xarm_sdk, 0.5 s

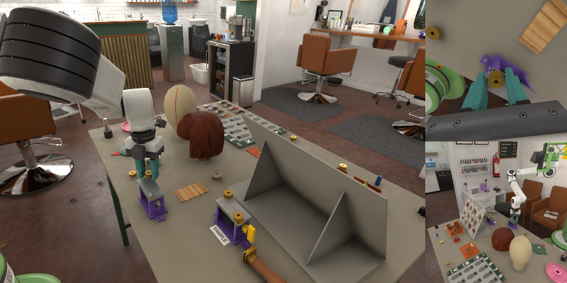R 619 332 93, 0 -1 -100, 100 6 0, 32. Base. Camera 975 -206 550, -24 84 -49, 96 28 1
arm.set_servo_cartesian([619.1, 331.8, 93.3, 179.9, 0.4, 93.4])
arm.set_gripper_position(292)
base.move(0.0, 0.0, 0.0)

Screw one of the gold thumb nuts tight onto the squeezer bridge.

arm.set_servo_cartesian([619.1, 332.0, 93.5, 179.9, 0.4, 92.1])
arm.set_gripper_position(2)
base.move(-0.1, 0.0, 0.0)
